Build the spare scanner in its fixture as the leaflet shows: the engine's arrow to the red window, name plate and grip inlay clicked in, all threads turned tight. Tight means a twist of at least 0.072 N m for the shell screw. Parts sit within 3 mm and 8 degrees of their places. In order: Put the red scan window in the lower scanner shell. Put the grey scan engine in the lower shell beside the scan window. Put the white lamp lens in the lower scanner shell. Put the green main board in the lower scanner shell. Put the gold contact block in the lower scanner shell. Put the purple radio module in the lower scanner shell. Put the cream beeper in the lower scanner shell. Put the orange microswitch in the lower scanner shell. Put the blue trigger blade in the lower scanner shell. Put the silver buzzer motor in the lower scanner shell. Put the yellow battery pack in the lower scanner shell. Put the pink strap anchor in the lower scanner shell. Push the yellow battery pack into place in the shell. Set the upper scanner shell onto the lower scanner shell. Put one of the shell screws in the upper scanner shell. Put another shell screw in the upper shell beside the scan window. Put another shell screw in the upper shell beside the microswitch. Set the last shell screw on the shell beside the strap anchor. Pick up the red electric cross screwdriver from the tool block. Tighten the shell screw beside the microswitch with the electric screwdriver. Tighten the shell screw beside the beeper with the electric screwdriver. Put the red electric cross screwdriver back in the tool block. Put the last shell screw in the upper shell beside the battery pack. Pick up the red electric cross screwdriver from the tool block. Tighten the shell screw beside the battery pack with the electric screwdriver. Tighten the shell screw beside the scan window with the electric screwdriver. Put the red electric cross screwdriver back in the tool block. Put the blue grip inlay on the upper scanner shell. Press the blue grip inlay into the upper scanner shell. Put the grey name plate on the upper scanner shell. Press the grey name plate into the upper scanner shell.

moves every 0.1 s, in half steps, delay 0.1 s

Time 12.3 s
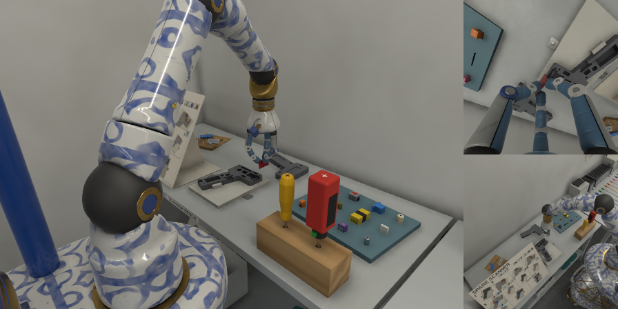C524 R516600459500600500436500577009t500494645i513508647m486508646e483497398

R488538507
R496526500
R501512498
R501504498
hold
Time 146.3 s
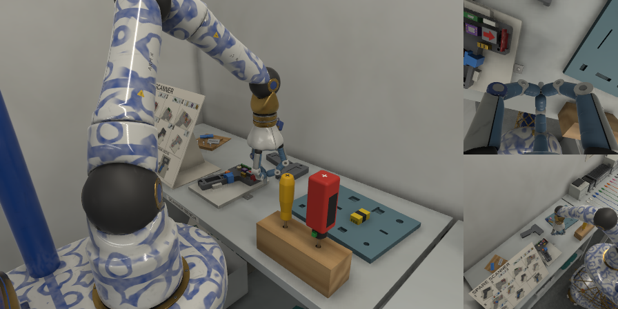C524 R516603439501600500548499413005t500490632i509505632m490506632e461494401

R424496572
R425496570500504500500
R424498572500504500500
R431502568502504501500
R448520550
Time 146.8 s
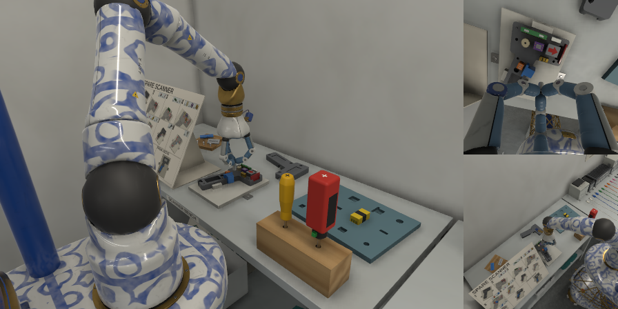C524 R496603459501600499545499411005t500490632i509505632m490506632e450499406

R468538529
R487538513
R498528504
R501516498m505496497
R501504498500502500500
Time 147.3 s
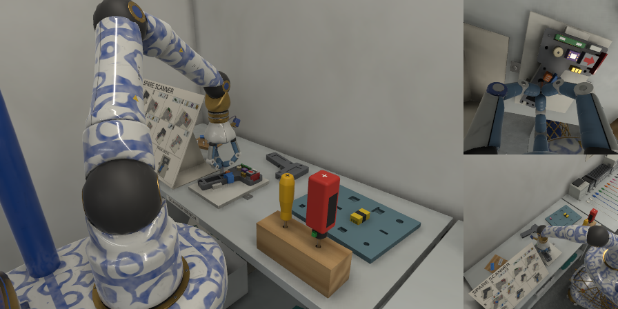C524 R488611467500600500544500410005t500490632i509505632m490506632e447505412

hold
hold
R500500500
hold
hold
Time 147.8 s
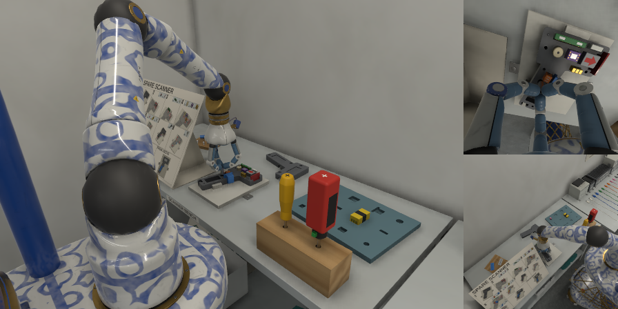C524 R488611467500600500544500410005t500490632i509505632m490505633e447505412

R499502502
R499504502500498500500
R499504502
R500504500
R499504497
R499504497
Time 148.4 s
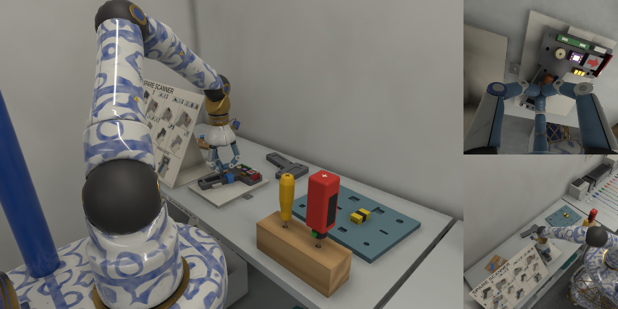C524 R488612467500600500544500410005t500490632i509505632m490505633e447505412

R500504500
R500506500
hold
hold
hold
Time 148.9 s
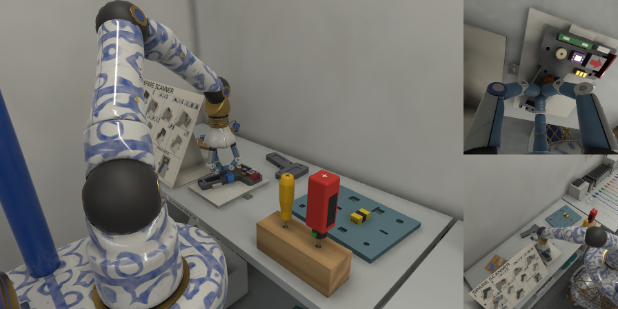C524 R488613467500600500544500410005t500490632i509505632m490505633e447506413

R500502500
R500504500i496497497m506497495e496506504
R500506500e496506504
R500504500e498504504
hold
hold
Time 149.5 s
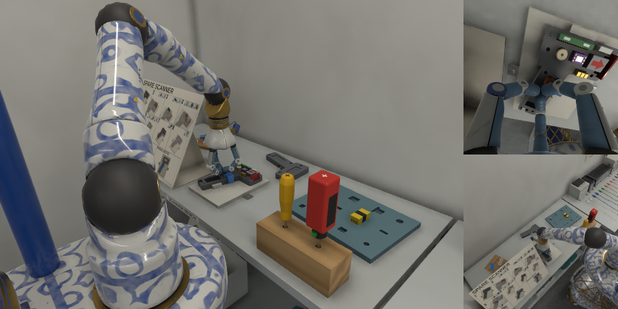C524 R488614467500600500544500410005t500490632i509505632m490505632e446507413

Rt500503498i497498498m504498497
Rt500501499i499499499m501499499
Rt500499500i501500500m499500500
Rt500498500i501501500m499501500
Rt500497500i502501500m498501500
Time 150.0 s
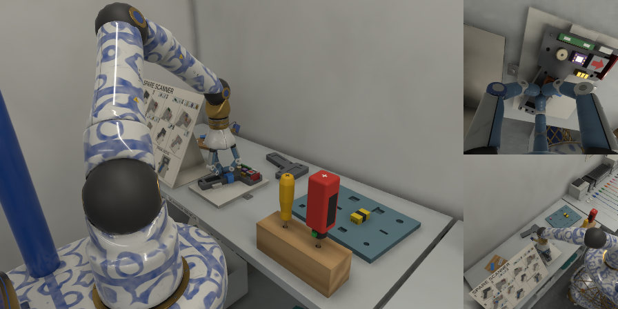C524 R488614467500600500544500410006t500489632i509505632m490505632e446507413

Rt500494500i505504500m495503500
Rt500489500i510506500m490506500
Rt500486501i512507500m488507500
Rt500490501
Rt500495500
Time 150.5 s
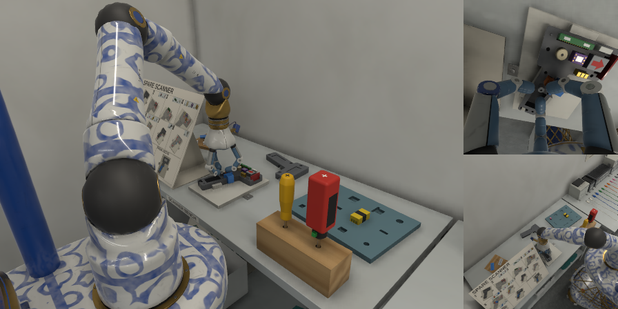C524 R488614467500600500544500410026t500478633i518510632m482510632e446507413

Ri502502500
hold
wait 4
R500498500
R503480499
R509462495
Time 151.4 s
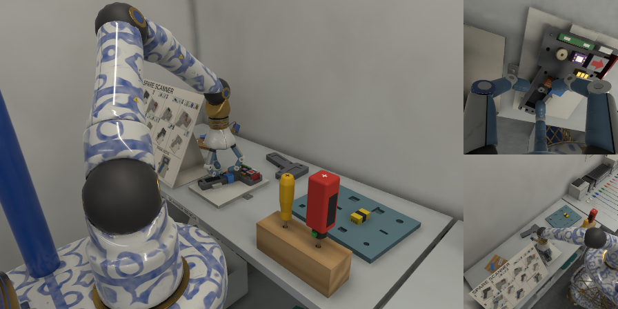C524 R488614467500600500544500410038t500473633i523514632m476513632e446507413

R536464473500504500500
R568476453500510500500
R586488444500512500500
R590496440500512500500
R591498438500512500500
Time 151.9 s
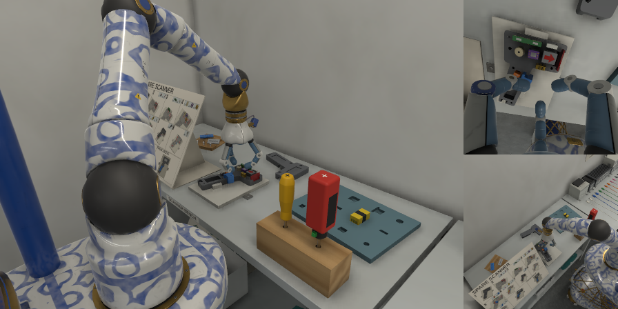C524 R505607455500600500537500407038t500473633i523514632m476513632e455500408

R591500438500510500500
R591500438498510499500
R590500440498512499500
R590500440500512500500
R590500440500512500500e549510500
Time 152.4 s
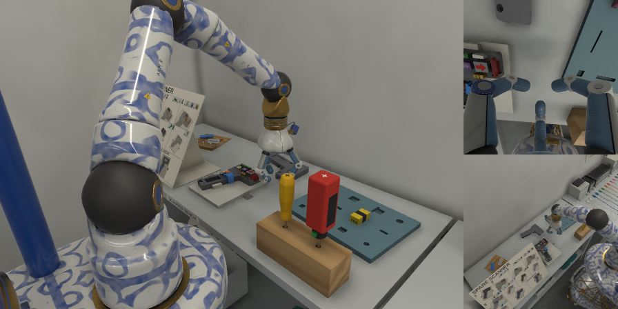C524 R527607440500600500528500404038t500473633i523514632m476513632e466500407

R591500438500512500500
R589500437501512498500
R591500438501512498500
R591500438498512499500
R591500438498510499500
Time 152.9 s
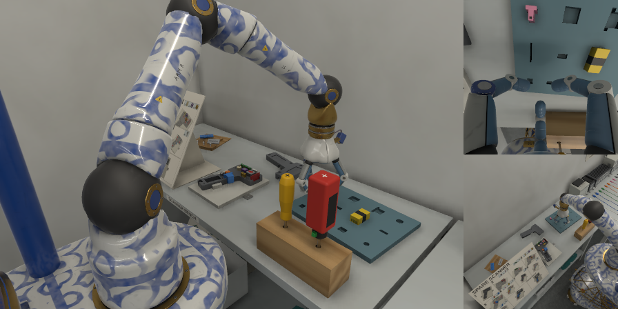C524 R554607421499600500516500401038t500473633i523514632m476513632e486505406

R587502441501510498500
R575516448501510498500
R555530460501508498500
R530532479
R510530494
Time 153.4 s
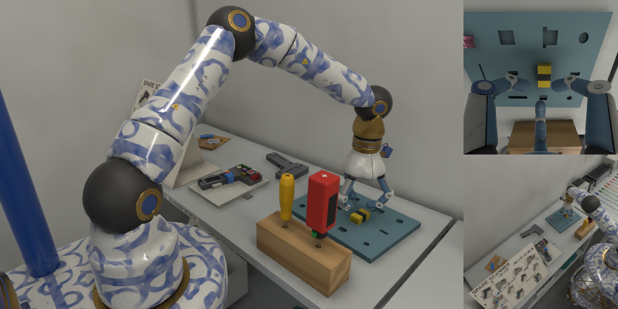C524 R571612409499600500508500400038t500473633i523514632m476513632e499511403

R500518500
hold
hold
hold
hold
hold
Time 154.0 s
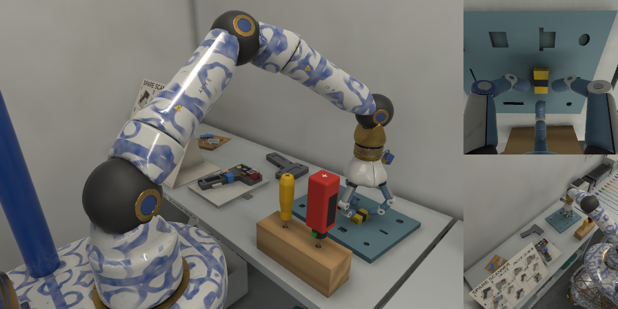C524 R572615409500600500509500400038t500473633i523514632m476513632e501513403

hold
R500506500
R500514500
R501516498
R500514500
R500508500
hold
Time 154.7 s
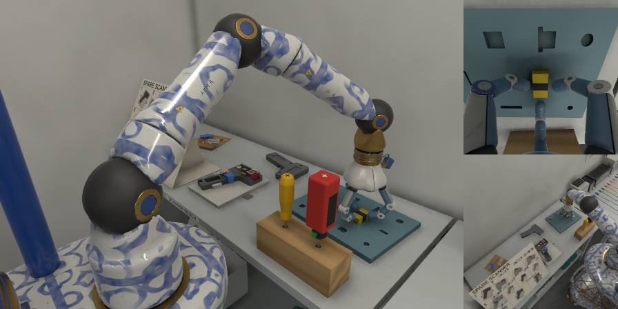C524 R572618409500600500508500400038t500473633i523514632m476513632e502514404

hold
Rt500504500i498498500m502499500
Rt500506500i496497500m504498500
hold
Rt500504500i496498500m504498500
Rt500503500i496498500m504498500
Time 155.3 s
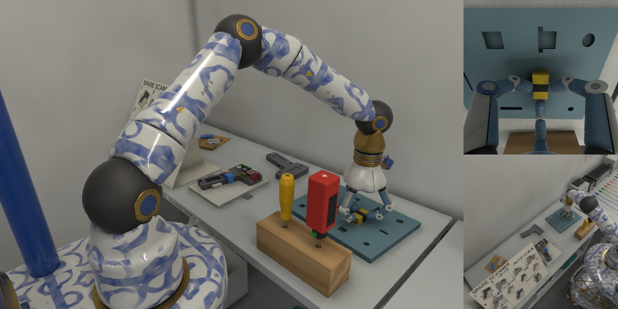C524 R572618408500600500509500400030t500478633i520511632m479512632e502514404

Rt500498500i498499500m504498500
Ri501500500m504498500
Rt500501498i498498498m502499499
Rt500504498i495497497m504498497
hold
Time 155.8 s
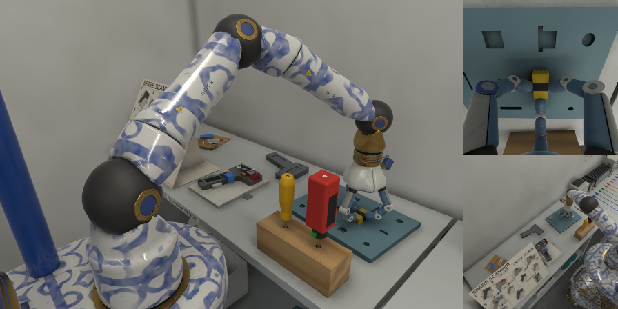C524 R572618408500600500509500400027t500477633i519511633m482510633e502514404

hold
Ri496497498m503499499
R500496500
R500480500
R496460503
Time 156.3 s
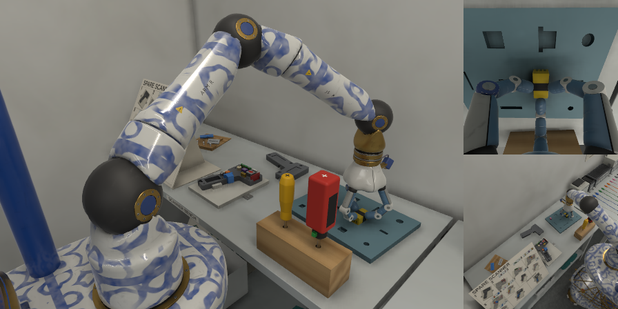C524 R572617408500600500509500400025t500479633i518511633m483510632e502514404

R474444516e463472502
R448440528499502502500
R426458541497504501500i496495497
R413482549497504501500t500504498i495495497m502498499
R405494551499504502500i495495496m503498498
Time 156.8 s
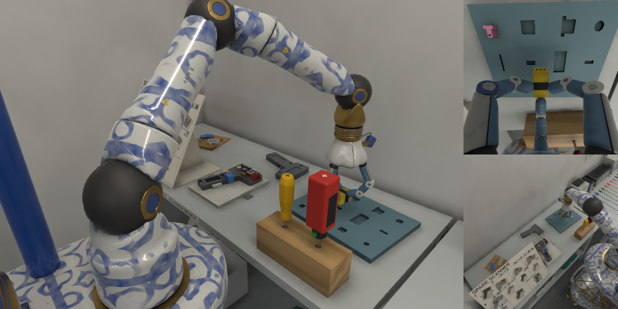C524 R559605416500600500506500400025t500479633i518511633m484509632e490506404

R405496551499504502500
R405496551499504502500
R405496551500504500500
R405496551500504500500
R405494551499504502500e434492503
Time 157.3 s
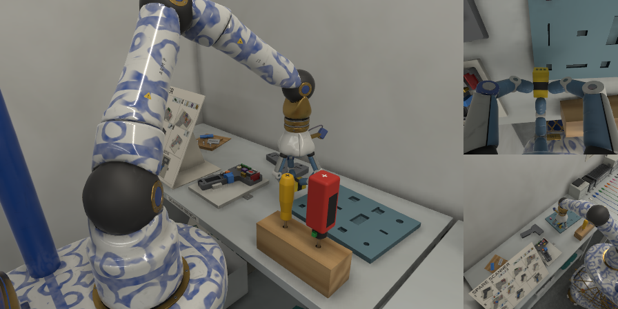C524 R534604430501600500503500400025t500479633i518511633m484509632e471499405

R405494553499504502500
R405496553499506502500
R405496551499506502500
R405496551499504502500t500505497i495494496m502499499
R405496551500504500500
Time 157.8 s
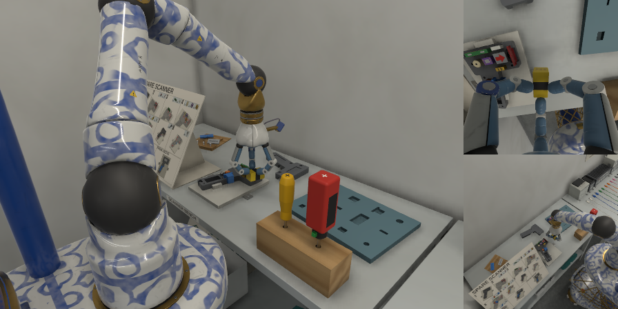C524 R505603446500600500497500400025t500479633i518511633m484509632e450497404

R405496551500504500500
R405496551501504503500
R411500550501504503500
R432520538
R454538524500502500500
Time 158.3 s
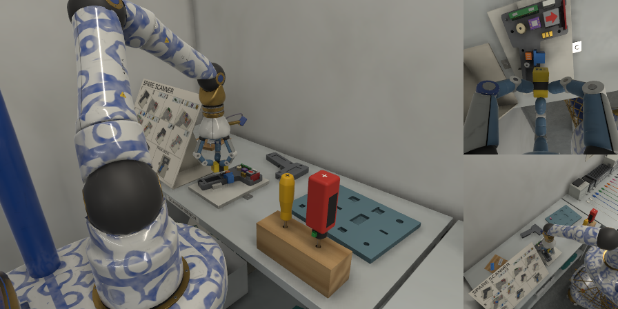C524 R483603459500600500494500400025t500479633i518511633m484509632e440499404

R479538512
R495530502
R503516499
hold
Ri496493496m501499500
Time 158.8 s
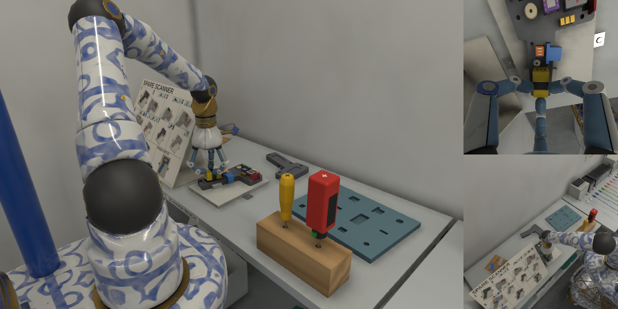C524 R479611461500600500493500400025t500479633i518511633m484509632e437503408

hold
hold
hold
Rt500503498i498496498m499501500
hold
Rm500500499
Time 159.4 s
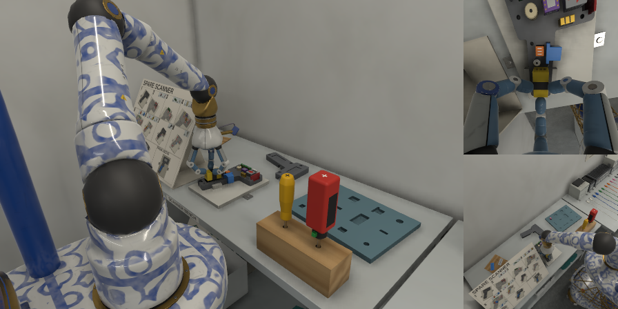C524 R479611461500600500493500400025t500478633i518511633m484509632e437503408

hold
R498500499
R498502499
R498504499
R498504499
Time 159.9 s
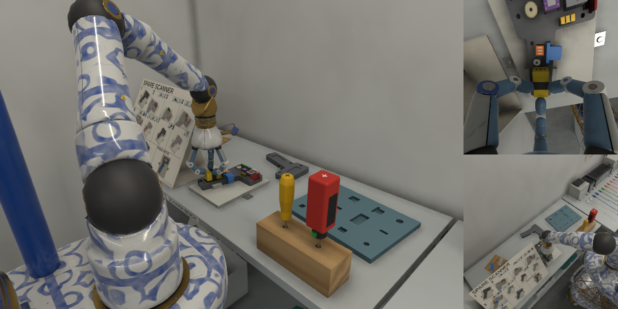C524 R479611461500600500493500400025t500479633i518511633m484509631e437503408

R498504499e492504503
R498504499
R498504499
R500506500
R500506500
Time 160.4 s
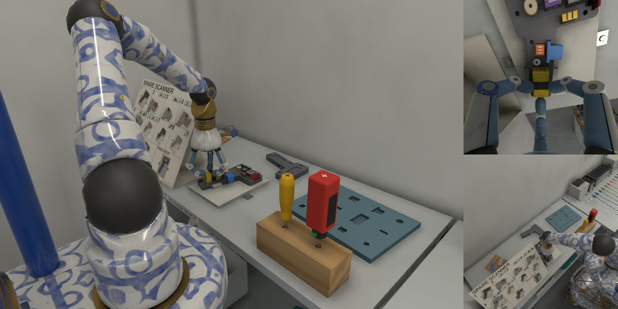C524 R479612461500600500493500400025t500479633i519511633m484509631e436504409

hold
hold
hold
R500504500
R498510499
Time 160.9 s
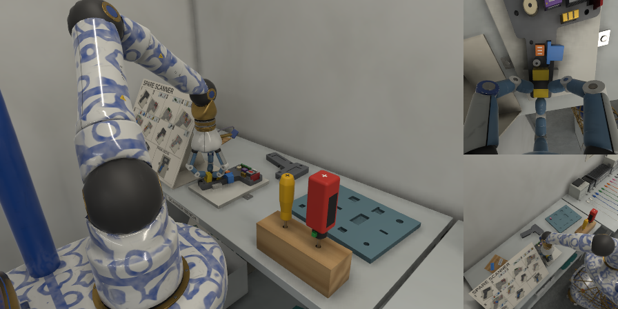C524 R479613461500600500493500400025t500479632i519511633m484509631e436505409

R498512499
R498512499
Ri495496497m502499499
R500504500t500504498
Ri494495497m503499499
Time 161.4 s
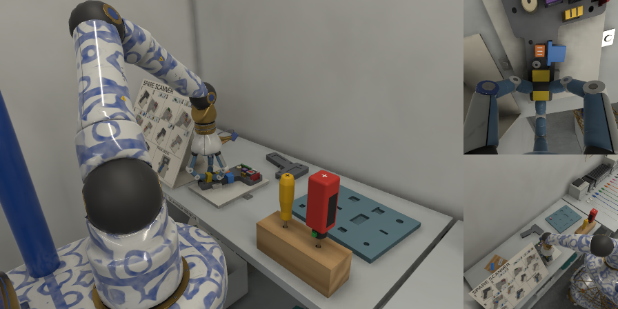C524 R478615461500600500493500400025t500479632i519511632m484509631e436505410

Rm502499499
Ri496496497
Rt500501500i498498500m500499500
Rt500499500i501500500m499500500
Rt500498500i501501500m498501500
Rt500497500i502501500m497502500
Rt500497500i503501500m497502500
Rt500497500i503502500m497502500
Ri502501500m495503501
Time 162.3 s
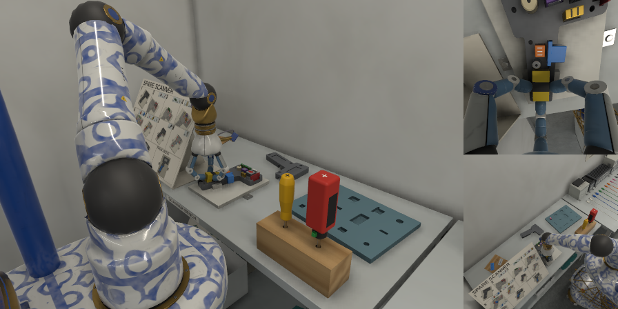C524 R478616461500600500493500400029t500476632i520512633m483510631e436506410

hold
Rt500499501i501500500m496502502
hold
hold
R500496500
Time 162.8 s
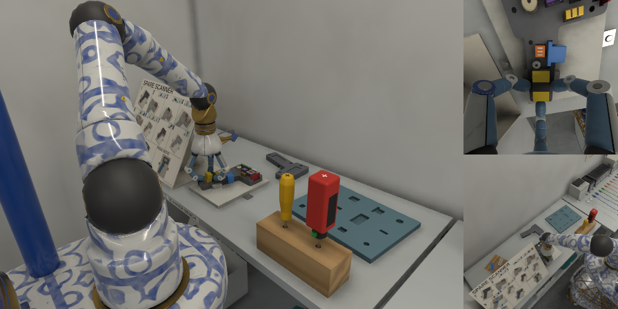C524 R478615461500600500493500400036t500473633i522513633m478513632e436506410

R501482498
R505468498500496500500
R529466495500478500500
R558472491500460500500
R573482487502450501500
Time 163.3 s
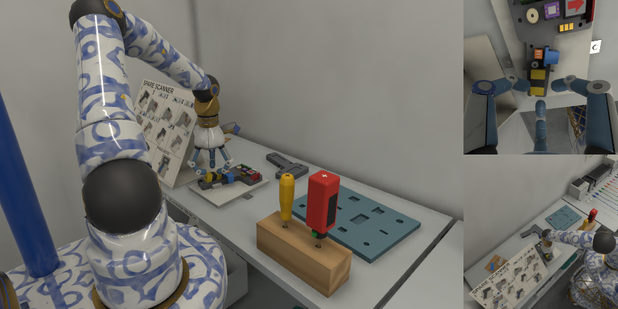C524 R485609460500600500509500400037t500473633i523513633m477513633e441502407

R576494486502446501500
R578498487500444500500
R578498487500444500500
R578498487500444500500
R578498487501444498500
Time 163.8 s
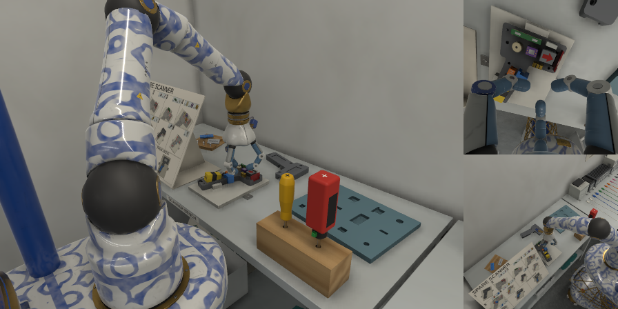C524 R504608456499600500554500416037t500473633i523513633m477513633e454501408

R578500487501444498500
R578500487502444501500
R578500487502444501500
R579498485503444499500
R576498486503446499500
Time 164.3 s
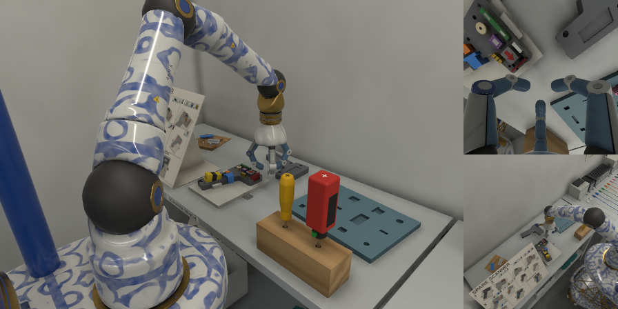C524 R527608452499600500592500460037t500473633i523513633m477513633e474503408

R579498485501444498500
R579498485501444498500
R578498487503444499500
R578498487503444499500
R576500486501446498500e552526494
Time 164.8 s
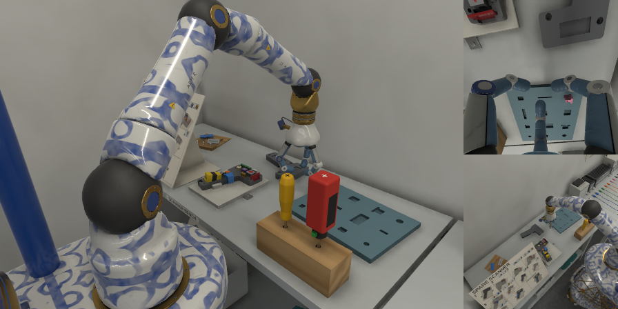C524 R546607448500600500600500507037t500473633i523513633m477513633e487506407

R579500485501444498500e553530493
R575502488501446498500
R564516487501454498500
R547532490502466501500
R527534495502480501500
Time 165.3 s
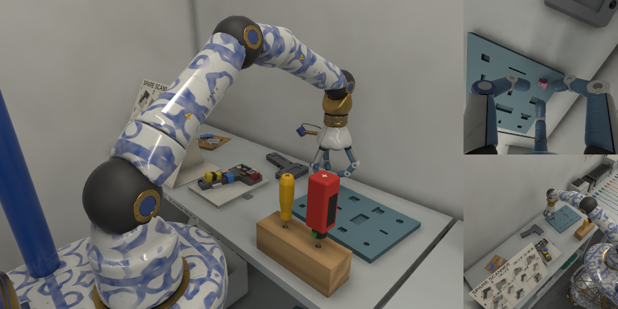C524 R566610445500600499585500552037t500473633i523513633m477513633e501515405

R510528498501494498500
R500514500
hold
hold
hold
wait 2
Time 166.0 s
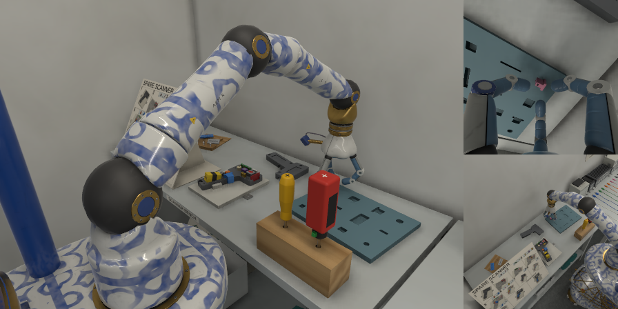C524 R568615445500600500582500557037t500473633i523513633m477513633e505519405

hold
R499508502t500502500i499499500m501500500
R499516502t500506498i494496497m506497497
R500518500t500503500i498499500m502499500
R498514499t500503498i496498498m504497498
R498508499t500508496i490494494m510494494
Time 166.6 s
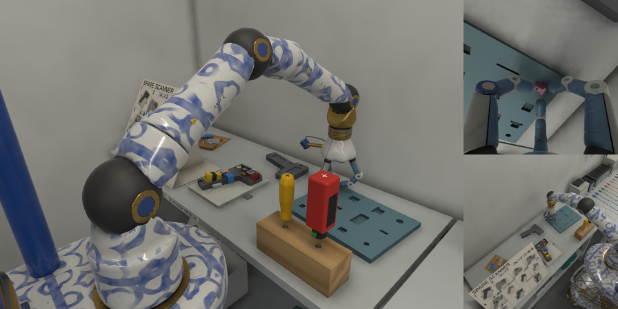C524 R568618445500600500582500557029t500477632i519511632m481511632e506520405

Rt500499500i499499500m501499500
Rt500503499i494497498m506497498
Rt500496503i505503504m495503504
Ri506503504
Ri508504505m495503503
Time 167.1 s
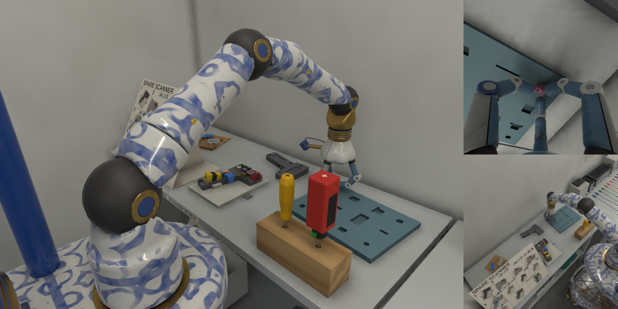C524 R567618445500600500582500557021t500480631i515509629m485509630e506521405

Ri507504505
Ri502501501
Ri499500499
Rt500506500i494497498m504498500
hold
Ri495497500m504498500
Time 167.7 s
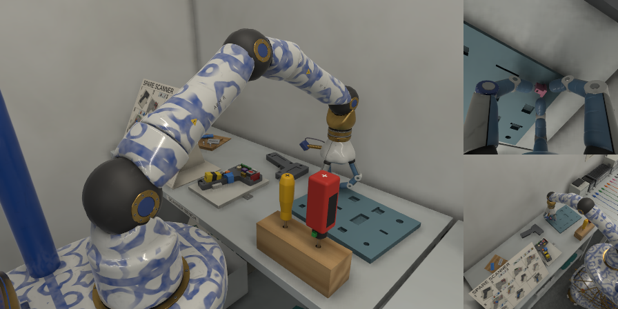C524 R568619445500600500582500557025t500481633i518511633m482510633e506521406

Rt500504500i496498500m504498500
Rt500503500i496498500m504498500
Rt500504500i496497500m504497500
Rt500500499i499499499m501499499
Rt500501498i496498497m504498496
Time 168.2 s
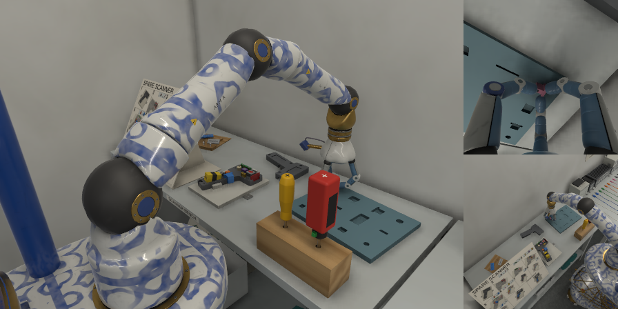C524 R568618445500600500582500557015t500485633i514508633m486508633e506521405

Rt500502497m506497495
Ri495498497
R500490500t500502499m505498497
R500474500
R487454503
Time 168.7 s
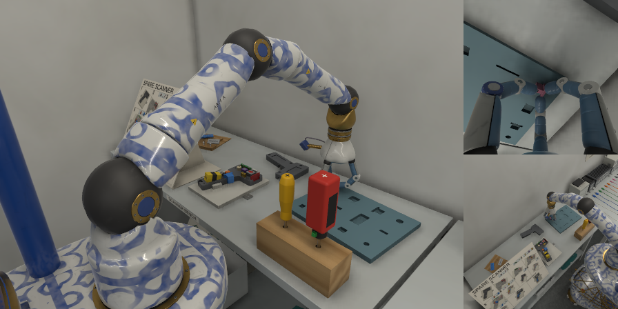C524 R568617445500600500582500557015t500485632i514508632m486508633e505519405

R464438505500502500500
R437444509
R416470512499504502500i495498497m506498497
R403488515499504502500m506497496
R399492515499504502500
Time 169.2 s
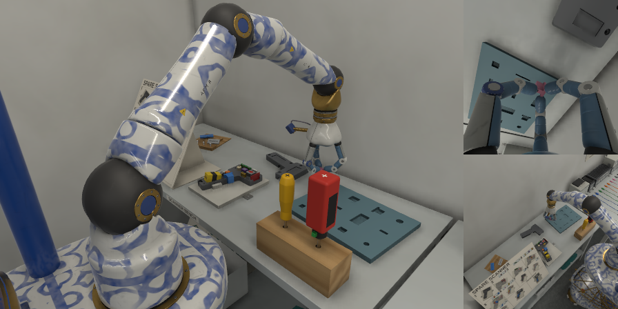C524 R555606447500600500583499555015t500485632i514508632m486508633e495508403

R397494514497504501500
R400496513497504501500
R400496513499504502500
R400494513499504502500e440476495
R400494513499506502500m507498496
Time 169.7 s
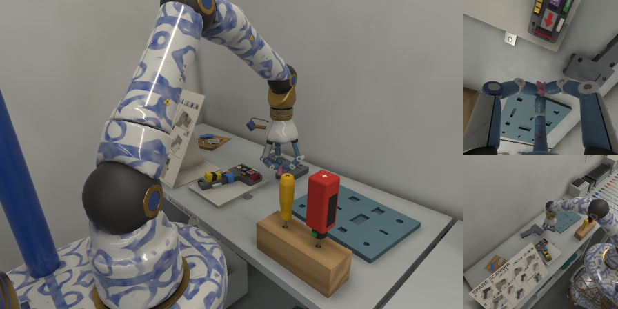C524 R527604451501600500585499552015t500485632i514508632m486507633e479498402

R401494516
R402494514499504502500
R400496513500504500500
R402496514500504500500
R399494515497504501500
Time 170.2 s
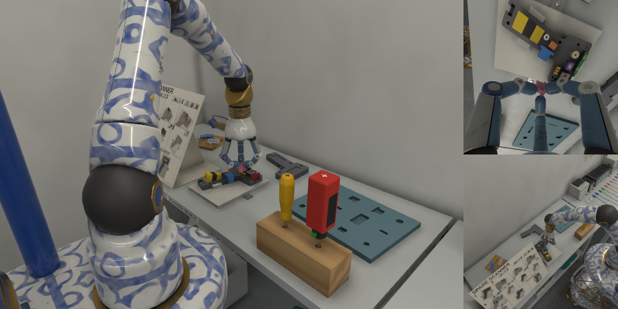C524 R500603455501600501588499548015t500485632i514507632m486508633e464493399

R400496513497504501500
R403498512499504502500
R420508509501504503500
R447530507
R473540505500502500500
